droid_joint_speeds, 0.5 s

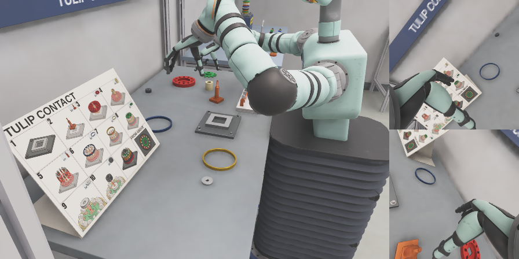R joints 67 57 -35 120 95 -105 76, 503 -141 154, 0 0 -100, 91 41 0, 61, tips 13 -11 103, 13 89 104, 5 37 63. L joints 79 91 -32 122 123 -109 89, 454 282 287, 0 0 -100, -100 0 0, 81, tips 13 10 103, 18 -89 104, 3 -89 105. Torso joints 205. Base. Camera 192 1030 563, 25 -82 -51, -95 -30 1

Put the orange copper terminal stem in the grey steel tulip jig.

[-0.12, 0.06, 0.15, 0.04, 0.17, 0.14, -0.39, 0.36, 0.000, 0.017, 0.002, 0.000, -0.016, 0.002, 0.000, 0.000, 0.000, 0.00, 0.00, 0.00, 0.00, 0.00, 0.00, 0.00, 0.00, 0.000, 0.000, 0.000, 0.000, 0.000, 0.000, 0.000, 0.000, 0.000, 0.000, 0.000, 0.000, 0.000]
